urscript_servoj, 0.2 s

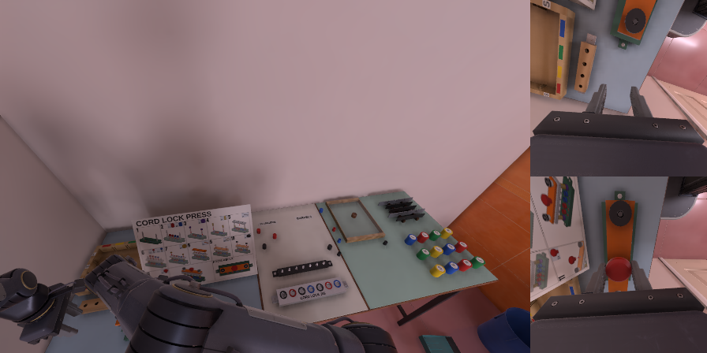R joints -77 81 -29 61 24 62 135, 309 304 132, 0 0 -100, -99 -11 0, 40. L joints 55 17 10 111 -26 41 -104, 298 487 156, 0 0 -100, -97 -24 0, 40. Torso joints 570. Base. Camera 56 -12 812, 76 -14 -64, -18 -98 0
servoj([-1.3403, 1.4122, -0.5078, 1.0576, 0.4171, 1.0873, 2.3587]) # right
rq_move(161) # right
servoj([0.9562, 0.2918, 0.1668, 1.9287, -0.4536, 0.7137, -1.8164]) # left
rq_move(162) # left
set_torso([0.570])
set_base([0.000, 0.000, 0.0000])

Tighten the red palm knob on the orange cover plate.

servoj([-1.3792, 1.4324, -0.5970, 1.0598, 0.5211, 1.1115, 2.6743]) # right
rq_move(184) # right
servoj([0.9560, 0.2907, 0.1670, 1.9293, -0.4533, 0.7143, -1.8162]) # left
